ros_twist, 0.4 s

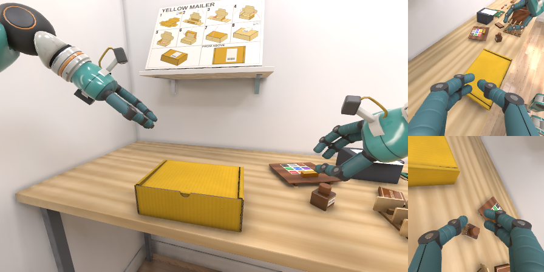R 570 -150 934, 64 41 -65, 77 -34 54, 28, tips 0 -24 145, 12 22 146, -12 22 146. L 529 227 1007, 41 -61 -68, -86 -50 -7, 6, tips 0 11 145, 12 -10 147, -12 -14 146. Base. Head 13 15. Camera 199 21 1068, 94 22 -25, 22 -97 0

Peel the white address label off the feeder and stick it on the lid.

right_twist: {linear: {x: 0.090, y: -0.206, z: -0.009}, angular: {x: -0.40, y: -0.44, z: -0.01}}
right_gripper: {position: 0.028}
right_thumb: {thumb_x: 0.000, thumb_y: 0.000, thumb_z: 0.000}
right_index: {index_x: 0.000, index_y: 0.000, index_z: 0.000}
right_middle: {middle_x: 0.000, middle_y: 0.000, middle_z: 0.000}
left_twist: {linear: {x: 0.063, y: -0.049, z: 0.009}, angular: {x: 0.19, y: 0.15, z: -0.96}}
left_gripper: {position: 0.000}
left_thumb: {thumb_x: 0.000, thumb_y: -0.007, thumb_z: 0.000}
left_index: {index_x: 0.000, index_y: 0.009, index_z: -0.002}
left_middle: {middle_x: 0.000, middle_y: 0.011, middle_z: 0.000}
cmd_vel: {linear: {x: 0.000, y: 0.000}, angular: {z: 0.000}}
head: {pan: 0.00, tilt: 0.00}
